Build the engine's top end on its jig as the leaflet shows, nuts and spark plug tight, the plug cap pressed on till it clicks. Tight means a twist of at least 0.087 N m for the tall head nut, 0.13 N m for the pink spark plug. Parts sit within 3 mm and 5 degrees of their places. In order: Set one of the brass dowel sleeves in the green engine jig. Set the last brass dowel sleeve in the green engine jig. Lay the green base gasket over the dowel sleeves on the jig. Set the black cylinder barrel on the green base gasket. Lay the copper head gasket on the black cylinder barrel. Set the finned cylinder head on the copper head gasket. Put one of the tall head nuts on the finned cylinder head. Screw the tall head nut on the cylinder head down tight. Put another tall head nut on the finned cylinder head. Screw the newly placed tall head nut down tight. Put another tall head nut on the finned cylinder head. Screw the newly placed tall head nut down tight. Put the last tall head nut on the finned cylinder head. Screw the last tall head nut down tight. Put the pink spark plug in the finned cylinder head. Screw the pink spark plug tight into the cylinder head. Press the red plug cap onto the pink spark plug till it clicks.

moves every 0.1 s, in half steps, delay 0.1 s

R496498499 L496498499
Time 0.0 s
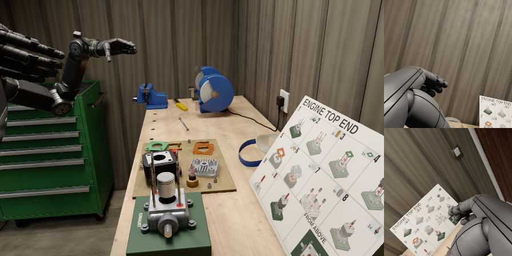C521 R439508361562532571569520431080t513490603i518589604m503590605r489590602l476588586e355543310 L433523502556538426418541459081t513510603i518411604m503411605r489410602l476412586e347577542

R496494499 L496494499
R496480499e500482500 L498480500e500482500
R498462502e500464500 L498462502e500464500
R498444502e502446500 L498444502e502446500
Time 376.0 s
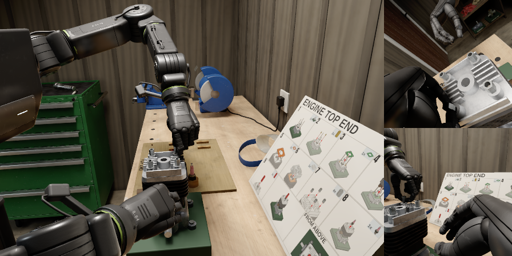C521 R480572347495563578586464535011t513527605i518551605m503551605r490552602l477553592e395555273 L488570391501600502487498599001t515471590i516454592m505462553r492464548l481465543e457503478

L496500497497628504500e537578450
L494500499497632504500
L494500499497622504500e534536421
L494500501495584503500
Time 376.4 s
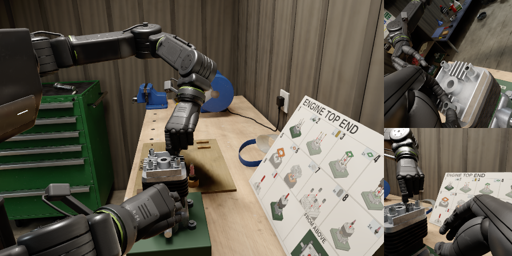C521 R480572347495563578586464535011t513527605i518551605m503551605r490552602l477553592e395555273 L487570390500600501556499583001t515471590i516454592m505462553r492464548l481465543e463514469

L496500501498544502500
hold
hold
hold
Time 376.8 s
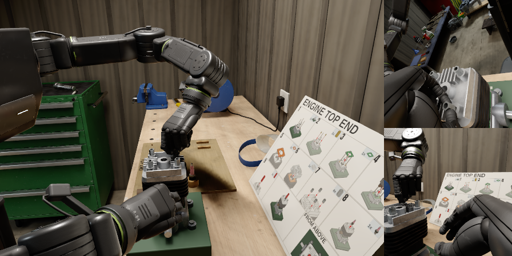C521 R480572347495563578586464535011t513527605i518551605m503551605r490552602l477553592e395555273 L487569390500600500571500571001t515471590i516454592m505462553r492464548l481465543e465515465

L498500502500498500500t500493497r500500499
L498500502500492500500t500497499i501504498
L500500502500474500500t500501500i500499500r500500501
L500500502500450500500r500500501
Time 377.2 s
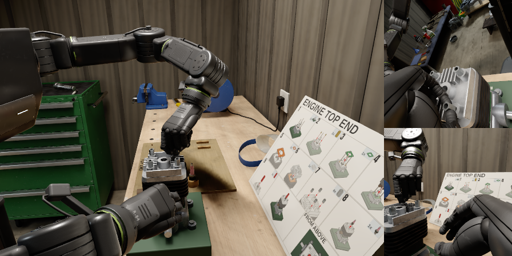C521 R480572347495563578586464535011t513527605i518551605m503551605r490552602l477553592e395555273 L487570390500600501567500574002t515472591i516454592m505462553r492464547l481465543e464515466

L501500504500414498500t500501500i499498500e476478556
L501500504500386498500t500502500i499498500
L501498504500370498500t500504500i499496499e463438562
L499496504498368500500t500503500
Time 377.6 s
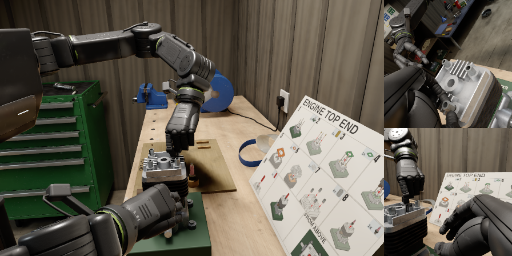C521 R480572348495563578586464535011t513527605i518551605m503551605r490552602l477553592e395555273 L488570390500600503517497598006t515475591i515451592m505462553r492464548l481465543e460509476

L497496504496378499500t500501500i499497500
L495496503496388499500t500498500i500497500m500501503r500500501l500500502e484438499
L494498501496394499500i500498500m500500505r500502505l500501503e495488503
L498498502498384498500i500499500m500500505l501502503e509526496
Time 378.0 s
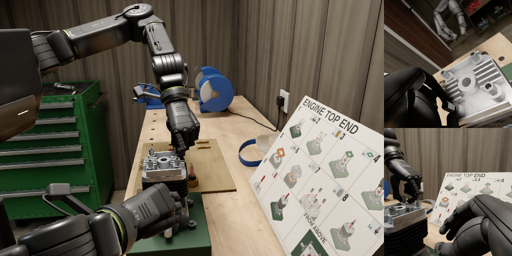C521 R480572347495562578586464535011t513527605i518551605m503551605r490552602l477553592e395555273 L487570391499600502452498588008t515475591i515447592m505463556r492464550l481466545e456499478

L502496502499370496500m500500505r500501502l501501504
L503494505499358496500m500501504r500500502e533510439
L500494502499354496500m500500502e535468399
L496496501501354496500m500500501l500500502e528428361
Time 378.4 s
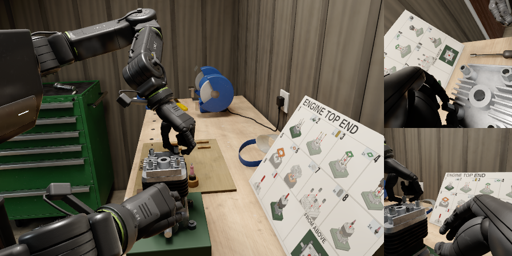C521 R480572348495563578586464535011t513527605i518551605m503551605r490552602l477553592e395555273 L488570392498600500405498530007t515475591i515446592m505463561r492466553l482467548e460501471

L494498501503354496500m500500501r500500502e511402333
L495498503505354497500e491398319
L495496503505358497500r500501501e474410323
L497494504505394497500e473440368
